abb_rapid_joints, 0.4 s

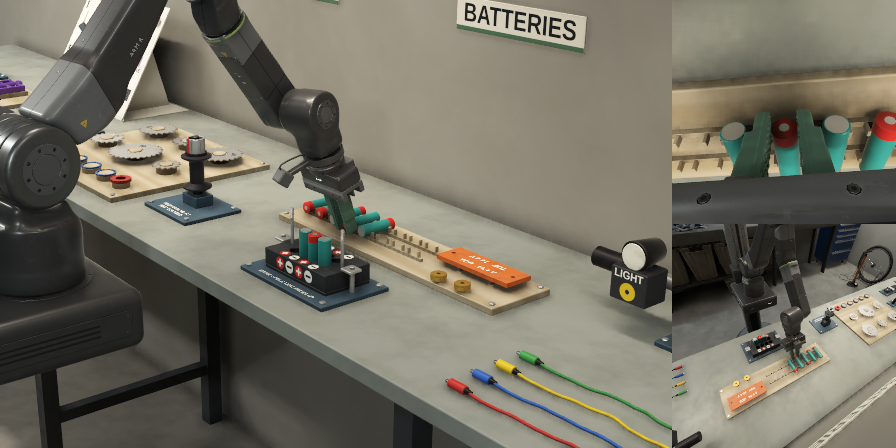R joints -6 51 92 -7 18 12, 627 -18 32, 33 -1 -94, -1 100 -1, 20. Torso joints 503. Camera -532 -1463 693, 58 74 -34, 79 -62 1
MoveAbsJ [-5.6,50.7,91.8,-7.1,18.2,11.5], vmax, fine, tool0;
g_MoveTo 19.8;
Set_torso [503.1];

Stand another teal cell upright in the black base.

MoveAbsJ [-6.9,48.3,86.3,-11.0,38.9,6.0], vmax, fine, tool0;
g_MoveTo 8.8;
